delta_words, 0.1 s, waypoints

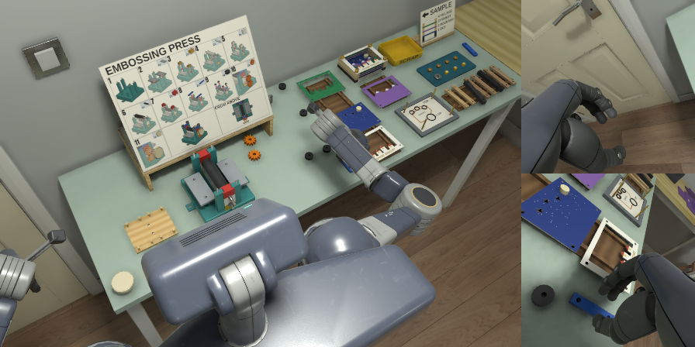R 258 1084 854, 0 100 -1, 86 1 50, 25, tips 15 27 125, 23 67 126, 7 67 125, -10 40 66, -21 39 60. L -495 922 391, 0 100 0, 78 0 -63, 37, tips 15 -20 124, 24 -72 125, 6 -73 125, -10 -40 66, -21 -39 59. Base. Camera 1124, 0 81 59, 100 0 0

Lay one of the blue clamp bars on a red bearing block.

R right 1 down 7 ccw 1 open 1t500500500i501500500m500500500r500500499l499501499 L left 1 tipaway 0 close 1t500500500i500500500m500500500r500500500l501500499 B500500500
